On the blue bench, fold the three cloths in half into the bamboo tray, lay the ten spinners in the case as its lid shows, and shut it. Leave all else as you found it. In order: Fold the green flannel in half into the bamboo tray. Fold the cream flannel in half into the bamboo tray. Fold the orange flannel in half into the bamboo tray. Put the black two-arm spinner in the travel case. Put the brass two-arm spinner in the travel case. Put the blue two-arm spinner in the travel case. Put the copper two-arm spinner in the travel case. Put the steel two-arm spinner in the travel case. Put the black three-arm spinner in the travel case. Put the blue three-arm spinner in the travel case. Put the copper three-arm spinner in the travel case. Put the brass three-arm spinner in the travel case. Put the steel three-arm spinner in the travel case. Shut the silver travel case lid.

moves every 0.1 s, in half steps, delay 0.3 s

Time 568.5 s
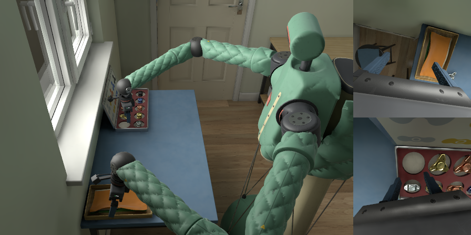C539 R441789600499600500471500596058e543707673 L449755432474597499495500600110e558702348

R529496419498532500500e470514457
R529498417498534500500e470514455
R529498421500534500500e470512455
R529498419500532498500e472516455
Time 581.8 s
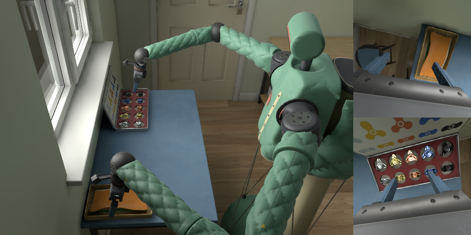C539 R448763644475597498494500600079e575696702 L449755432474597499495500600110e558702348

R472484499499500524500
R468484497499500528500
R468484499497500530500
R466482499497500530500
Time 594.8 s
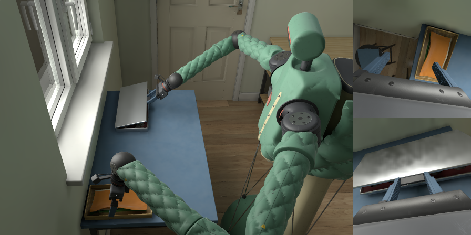C539 R467785645423564496494500600060e611713714 L449755432474597499495500600110e558702348

R510518502e490514494
R508512502e490506496
R508506502500500498500e490504496
R506502502
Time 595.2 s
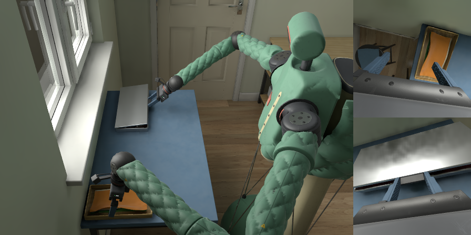C539 R468791645424565496494500600060e610715714 L449755432474597499495500600110e558702348

hold
hold
hold
R508500502
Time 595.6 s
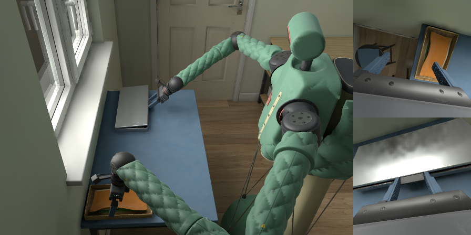C539 R469792645425566496494500600060e610715714 L449755432474597499495500600110e558702348

R510502504
R512506504500500498500
R512506504
R502494500500500500500
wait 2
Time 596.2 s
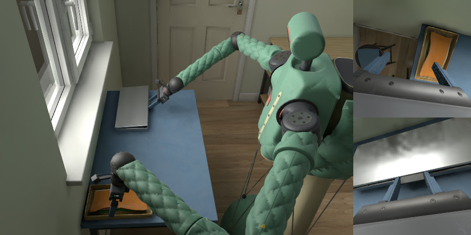C539 R469793645425566496494500600060e610715714 L449755432474597499495500600110e558702348

hold
hold
hold
hold
R500500500
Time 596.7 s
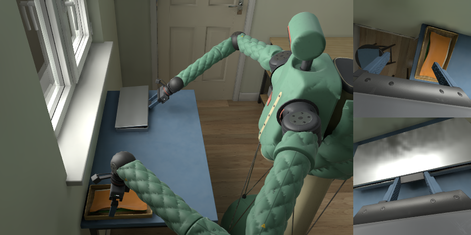C539 R469793645425566496494500600060e610715714 L449755432474597499495500600110e558702349

R500504500
R500506500
R500504500
R500502500
R500504500
R500504500
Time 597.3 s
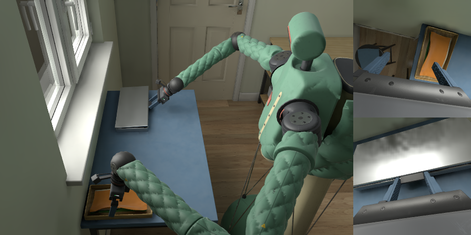C539 R469794645425566496494500600060e610716714 L449755432474597499495500600110e558702349

R500502500
R500502500
R500502500
R500502500
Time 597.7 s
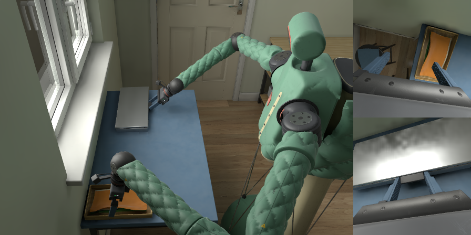C539 R470795645425566496494500600060e610716713 L449755432474597499495500600110e558702349

R500502500
R500502500
hold
R500502500
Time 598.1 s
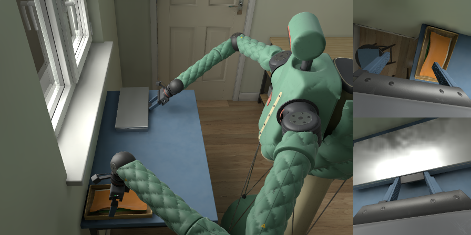C539 R470796645425566496494500600060e610717713 L449755432474597499495500600110e558702349

R500504500
R500506500
R502498500
R500498500
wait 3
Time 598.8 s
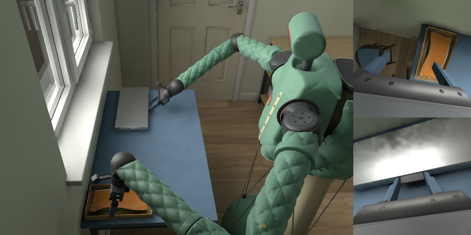C539 R470797645425566496494500600060e610717713 L449755432474597499495500600110e558702349

hold
R500498500500500500514
hold
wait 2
R502496500
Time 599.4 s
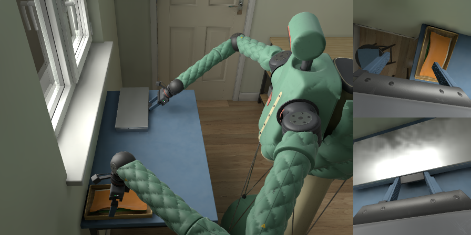C539 R469797645425566496494500600060e610717713 L449755432474597499495500600110e558702349

hold
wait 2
R506496500
R510492500500500502503
R516486501
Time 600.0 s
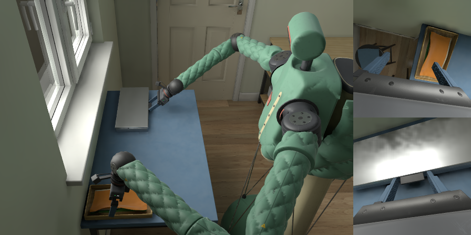C539 R469797645425566496494500600074e610717713 L449755432474597499495500600110e558702348

R524480501500500500505
R530476501
R534472501500500498504
R536466503500500494500
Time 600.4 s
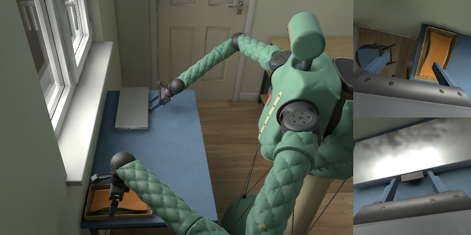C539 R472795645425566496494500600079e613716714 L449755432474597499495500600110e558702349

R538458503500500490505
R538448503501500486500
R538442501501500484506
R540440501501500480500
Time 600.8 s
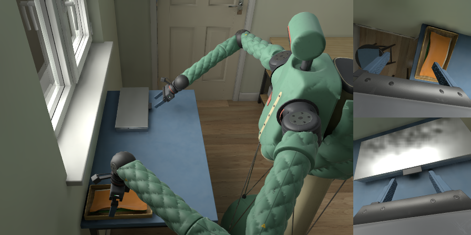C539 R479789645427568496495500600088e617713716 L449755432474597499495500600110e558702348

R540440503501500480505
R540440503501500480500
R540440501501500480506e504470504
R540438503501500480500
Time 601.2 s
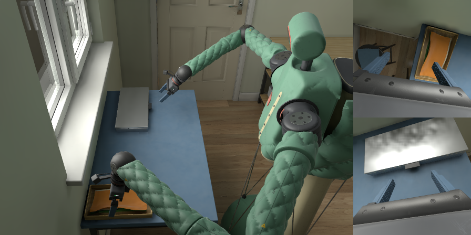C539 R488775646437578497495500600099e624704718 L449755432474597499495500600110e558702349

R540440503501500480504
R536444503501500482500
R530452503501500484500
R522466501500500488500
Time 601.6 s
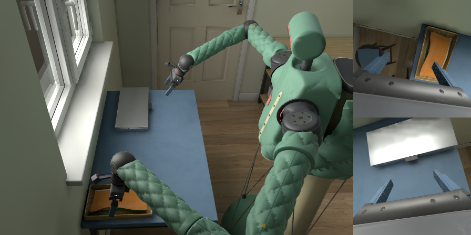C539 R497763646449586497495500600109e628697719 L449755432474597499495500600110e558702349

R514476499500500492500
R508488500
hold
hold
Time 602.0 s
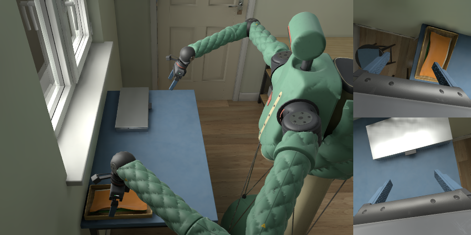C539 R501755646457590497495500600109e629695720 L449755432474597499495500600110e558702349

hold
hold
hold
hold
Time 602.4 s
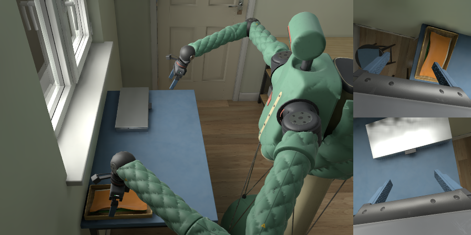C539 R502755646457590498495500600109e629695719 L449755433474597499495500600110e558702349

hold
hold
hold
hold
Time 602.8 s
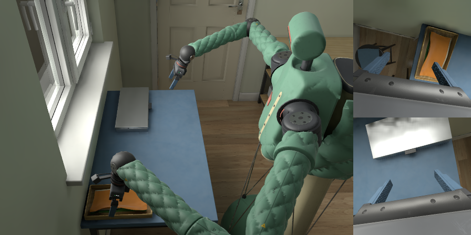C539 R502755646457590498495500600109e629695719 L449755432474597499495500600110e558702349

done
